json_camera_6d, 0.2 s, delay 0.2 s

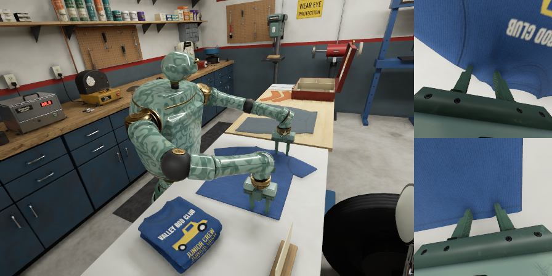R 202 268 802, 9 89 45, 87 15 -46, 46. L 407 79 1138, 8 89 44, -88 -15 46, 43. Base. Camera 631, -8 -89 -45
{"right": {"position": [0.202, 0.268, 0.802], "rotation": [0.476, -0.438, 0.763, 0.875, 0.148, -0.461], "gripper": 0.046}, "left": {"position": [0.407, 0.079, 1.138], "rotation": [-0.476, 0.426, -0.769, -0.875, -0.146, 0.461], "gripper": 0.043}, "base": [0.000, 0.000, 0.000]}

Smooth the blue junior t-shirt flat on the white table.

{"right": {"position": [0.202, 0.269, 0.803], "rotation": [0.475, -0.439, 0.762, 0.875, 0.149, -0.460], "gripper": 0.046}, "left": {"position": [0.408, 0.081, 1.139], "rotation": [-0.476, 0.427, -0.768, -0.875, -0.146, 0.462], "gripper": 0.046}, "base": [0.000, 0.000, 0.000]}
